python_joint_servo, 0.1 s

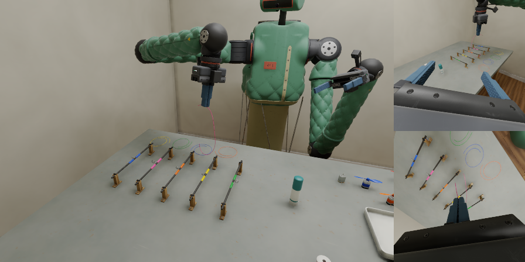R joints 97 52 -85 106 86 -99 5, 784 -293 1048, 14 -10 -98, -73 66 -17, 1. L joints 24 1 8 141 56 -95 145, 627 136 1073, 62 -76 -21, -77 -54 -34, 110. Torso joints 581. Camera 1506 -152 1304, -87 -21 -44, -22 97 -2
right.servo_j([1.692, 0.913, -1.481, 1.849, 1.508, -1.723, 0.080])
right.gripper.move(0.001)
left.servo_j([0.414, 0.014, 0.134, 2.454, 0.973, -1.654, 2.524])
left.gripper.move(0.110)
torso.move(0.581)

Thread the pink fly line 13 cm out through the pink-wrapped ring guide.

right.servo_j([1.690, 0.953, -1.476, 1.856, 1.495, -1.693, -0.123])
right.gripper.move(0.004)
left.servo_j([0.410, 0.014, 0.135, 2.454, 0.973, -1.652, 2.521])
torso.move(0.582)
